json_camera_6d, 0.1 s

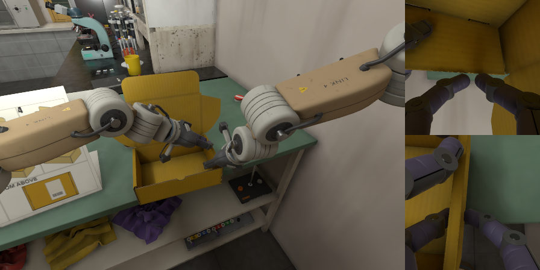R 53 87 572, -19 31 93, 94 -21 26, 6, tips 0 -26 145, 0 -3 145. L 9 20 573, 57 19 80, -67 -46 58, 4, tips 0 11 146, 0 -10 147. Base. Head -12 38. Camera 463, 0 -79 -62
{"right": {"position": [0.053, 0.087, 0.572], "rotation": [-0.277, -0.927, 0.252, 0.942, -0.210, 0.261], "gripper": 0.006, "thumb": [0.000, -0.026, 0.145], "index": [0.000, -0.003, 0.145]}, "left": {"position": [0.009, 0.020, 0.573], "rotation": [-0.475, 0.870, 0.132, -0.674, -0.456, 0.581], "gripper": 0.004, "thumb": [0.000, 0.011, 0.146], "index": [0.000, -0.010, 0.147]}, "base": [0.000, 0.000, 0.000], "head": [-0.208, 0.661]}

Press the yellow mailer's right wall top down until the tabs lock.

{"right": {"position": [0.053, 0.087, 0.572], "rotation": [-0.277, -0.927, 0.252, 0.942, -0.211, 0.261], "gripper": 0.000, "thumb": [0.000, -0.021, 0.144], "index": [0.000, -0.007, 0.143]}, "left": {"position": [0.009, 0.027, 0.578], "rotation": [-0.476, 0.870, 0.133, -0.674, -0.457, 0.580], "gripper": 0.005, "thumb": [0.000, 0.011, 0.146], "index": [0.000, -0.011, 0.147]}, "base": [0.000, 0.000, 0.000], "head": [-0.208, 0.662]}
